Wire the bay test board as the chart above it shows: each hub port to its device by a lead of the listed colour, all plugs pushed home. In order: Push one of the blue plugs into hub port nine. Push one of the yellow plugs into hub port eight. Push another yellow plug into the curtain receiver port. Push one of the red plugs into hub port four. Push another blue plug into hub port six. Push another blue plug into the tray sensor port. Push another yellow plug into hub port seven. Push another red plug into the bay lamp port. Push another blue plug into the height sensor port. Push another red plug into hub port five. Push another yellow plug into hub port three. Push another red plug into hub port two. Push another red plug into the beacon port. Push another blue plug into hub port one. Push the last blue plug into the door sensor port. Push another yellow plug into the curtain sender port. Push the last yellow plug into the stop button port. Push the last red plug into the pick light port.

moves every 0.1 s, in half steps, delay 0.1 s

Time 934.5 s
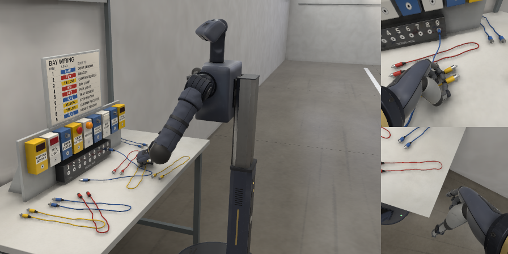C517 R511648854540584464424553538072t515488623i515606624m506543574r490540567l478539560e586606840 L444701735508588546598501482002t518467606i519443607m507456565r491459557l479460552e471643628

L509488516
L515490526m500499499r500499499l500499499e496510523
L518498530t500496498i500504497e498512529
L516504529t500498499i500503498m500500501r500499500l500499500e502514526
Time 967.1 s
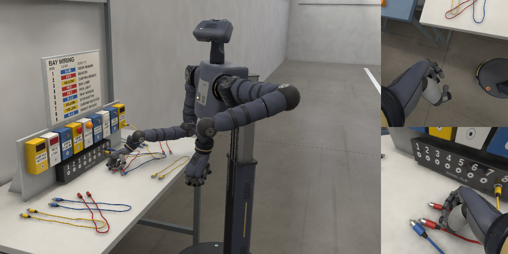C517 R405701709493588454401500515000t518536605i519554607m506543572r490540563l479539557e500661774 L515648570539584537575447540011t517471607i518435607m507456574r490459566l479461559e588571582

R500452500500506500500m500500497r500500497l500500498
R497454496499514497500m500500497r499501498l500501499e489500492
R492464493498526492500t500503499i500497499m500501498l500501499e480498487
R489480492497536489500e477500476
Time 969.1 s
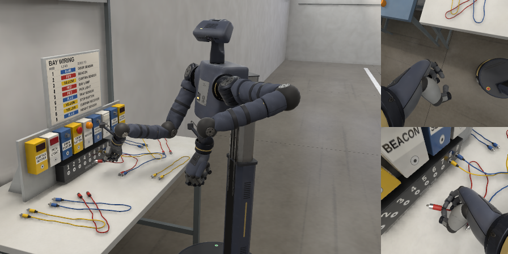C517 R393685698451582471507537593000t517535606i519554608m506544567r490542560l479540554e471651741 L515648570539584537575448540011t517471607i518435607m507456574r490459566l479461559e588570582

R481504494490536501500e467478485
R478512499495524502500e470480493
R472518505497514501500e477484496
R470524509e483486498
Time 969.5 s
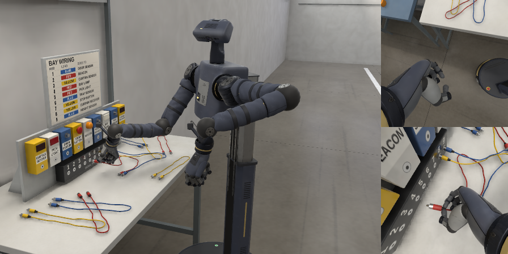C517 R389686698444580479526541587000t517535606i519554608m506544567r490542560l479540554e466648739 L515648570539584537575447540011t517471607i518435607m507456574r490459566l479461559e588571582

R472524510
R479518509t500504498i500496498
R487512507t500503499i500497499r500500499
hold
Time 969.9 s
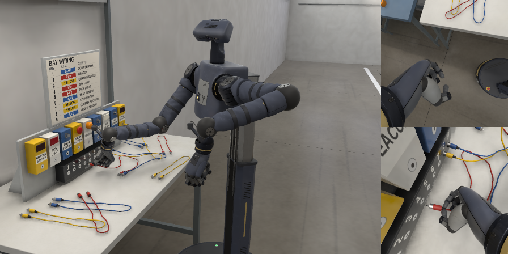C517 R384691699444580480529542586000t517535606i519554608m506544567r490542560l479540554e463645738 L515648570539584537575447540011t517471607i518435607m507456574r490459566l479461559e588570582

hold
hold
R497500501500506500500
R494500503500510500500
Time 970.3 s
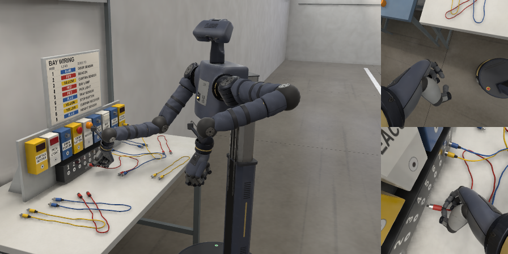C517 R383692700444580479528542586000t517535607i519554608m506544567r490541559l479540554e463645738 L515648570539584537575447540011t517471607i518435607m507456574r490459566l479461559e588570582

R490498501500514500500
R490498501500516500500e484484491
R493498501500510500500e482486499
R495500504500504500500e488492505
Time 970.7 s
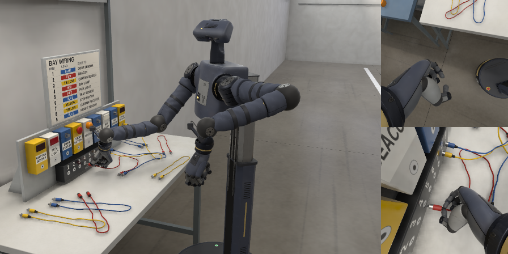C517 R381691700442580485537542583000t517535607i519554608m506544567r490541559l479540554e460642735 L515648570539584537575447540011t517471607i518435607m507456574r490459566l479461559e588571582

R494500503e492494502
R491500504
R491500504
R491498504t502504498i501496498
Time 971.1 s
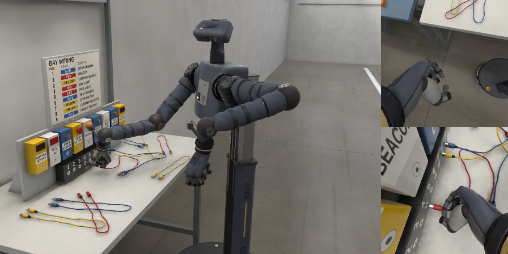C517 R380692701442580486538542582000t517535607i519554608m506544567r490541559l479540554e458641736 L515648570539584537575448540011t517471607i518435607m507456574r490459566l479461559e588571582

R491498504l500501499
Rt502505498i501495498m500500499r500501499
Rt502506498i501495497m500500497r500501498l500501498
Rt502506497i501494497
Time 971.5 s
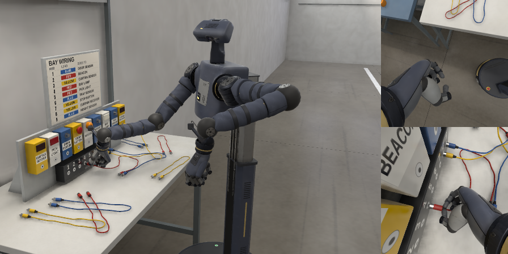C517 R379692701442580486538542582000t516536606i519554608m506544566r490542558l478541553e458640736 L515648570539584537575448540011t517471607i518435607m507456574r490459566l479461559e588571582

Rt502508496i501493496r500501498
R491498504i501492496m500501499l500500499
R488498505
R485496506t502508496
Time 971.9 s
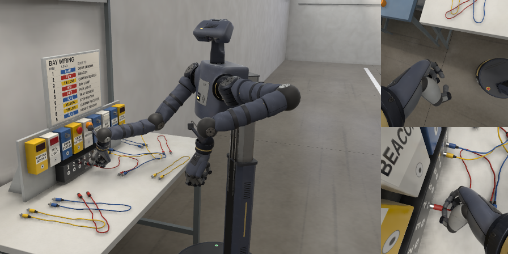C517 R379691701442580486538542582000t516536606i519554608m506545563r490543556l478541551e458640736 L515648570539584537575448540011t517471607i518435607m507456574r490459566l479461559e588571582

R481494506
R478496506
R480498507
hold
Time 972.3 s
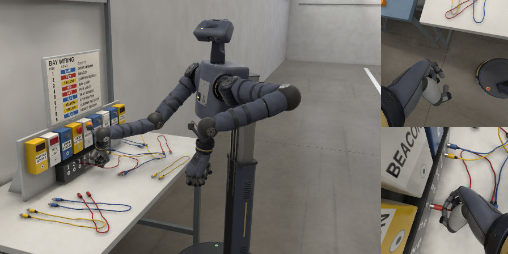C517 R377691701442580486538542582000t516536606i519554608m506545563r490543556l478541551e457639735 L515648570539584537575448540011t517471607i518435607m507456574r490459566l479461559e588571582

hold
Rt502507497i501494497
R488500505t502501499i500501498m500500502r500498504l500499501
R494500503t501495501i499508500m500499506r500496506l501498506
R499500502t501492501i499510501m500499506r500499505l501498505
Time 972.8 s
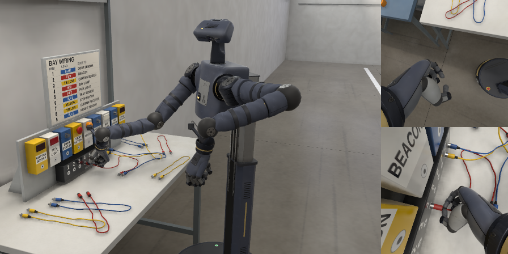C517 R377691701442580486538542582000t516537606i519555607m506545564r490542557l478541551e457639735 L515648570539584537575448540011t517471607i518435607m507456574r490459566l479461559e588571582

R504500500t502491502i499509501r500500503
R508498498t502493501i499504500m500500502r500500502l500500502
R513488493t501499500m500499505r500499503
R518478492t500501500r500500502l500500502 L503500499
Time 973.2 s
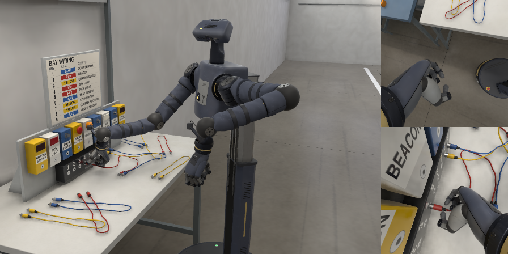C517 R378691701442580486538542582012t518528607i518565608m506544570r490540563l479539557e457640736 L514648570539584537575447540011t517471607i518435607m507456574r490459566l479461559e588571582

R530468496500498500500r500500502
R544462503500492500500l500500502
R557466520497478501500
R571478541497466501500e546552591
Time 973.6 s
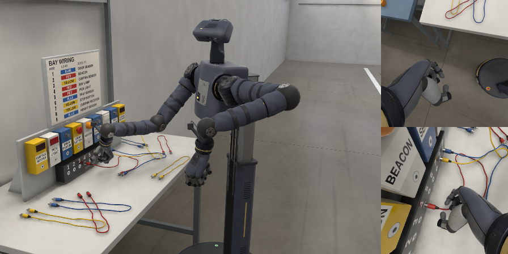C517 R386683700442580483534543584011t518529607i517565608m506543574r490540566l478539559e463647742 L515648570539584537575447540011t517471607i518435607m507456574r490459566l479461559e588570582

R585490562497454501500e557552625 L499498502
R594500574496444500500l501500500e579548634
R596504579496440498500e593534635
R592502578496440498500e584510642
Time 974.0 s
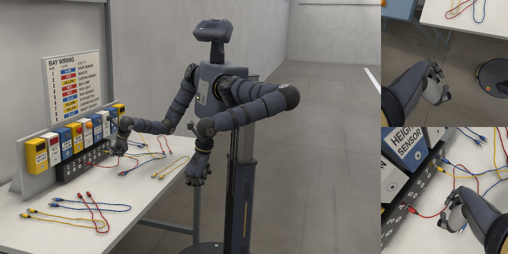C517 R405681713452579461502545589011t518529607i517565608m506543574r490540566l479539560e479656770 L515648570539584537575447540011t517471607i518435607m507456574r490459566l479461559e588571582

R584500575498440499500
R575502575500438500500
R564502576502438501500 L499500502
R557502575502440501500e541416643
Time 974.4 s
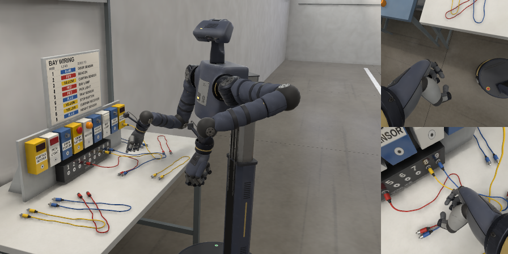C517 R423681729475579444462546580011t518529607i517565608m506543574r490540566l479539560e494649802 L515648570539584537575447540011t517471607i518435607m507456574r490459566l479461559e588571582

R556500574502440501500e532392638
R552498572504442502500e522372626
R540488569504446505500e506360606
R527480567504448505500e492348587
